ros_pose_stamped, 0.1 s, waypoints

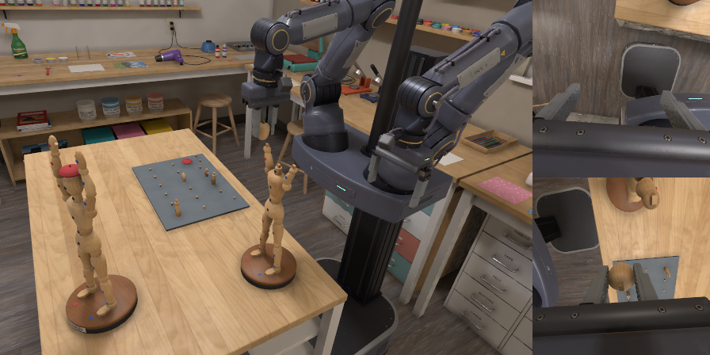R 418 -24 337, 0 -1 -100, 100 -8 0, 32. L 240 256 265, 0 0 -100, 0 -100 0, 110. Base. Camera 919 642 707, -53 -67 -52, -81 58 7
right_pose: {position: {x: 0.4179, y: -0.0244, z: 0.3368}, orientation: {x: 0.735, y: 0.678, z: -0.004, w: 0.001}}
right_gripper: {position: 0.0320}
left_pose: {position: {x: 0.2398, y: 0.2558, z: 0.2654}, orientation: {x: 1.000, y: 0.000, z: -0.001, w: 0.001}}
left_gripper: {position: 0.1100}
base: {forward: 0.0000, left: 0.0000, turn_left: 0.000}

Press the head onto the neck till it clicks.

right_pose: {position: {x: 0.4447, y: 0.0551, z: 0.3868}, orientation: {x: 0.737, y: 0.675, z: -0.001, w: -0.001}}
right_gripper: {position: 0.0001}
left_pose: {position: {x: 0.2399, y: 0.2552, z: 0.2654}, orientation: {x: 1.000, y: 0.000, z: 0.000, w: 0.000}}
base: {forward: 0.0001, left: 0.0005, turn_left: 0.000}
